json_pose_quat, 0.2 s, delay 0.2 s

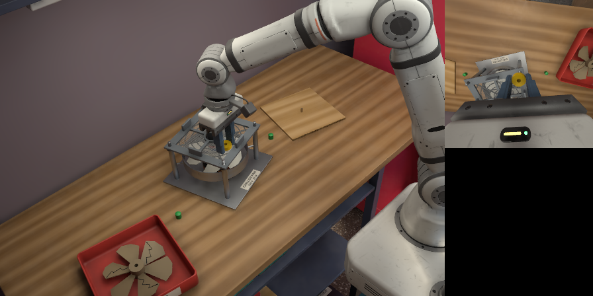R 481 268 206, 0 0 -100, -18 98 0, 29. Camera -188 773 941, 60 -44 -66, -66 -75 -9
{"arm": {"position": [0.481, 0.268, 0.206], "rotation": [0.001, 0.091, -0.996, 0.001], "gripper": 0.029}}

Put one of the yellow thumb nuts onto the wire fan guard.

{"arm": {"position": [0.492, 0.272, 0.206], "rotation": [0.002, 0.163, -0.987, 0.002], "gripper": 0.019}}
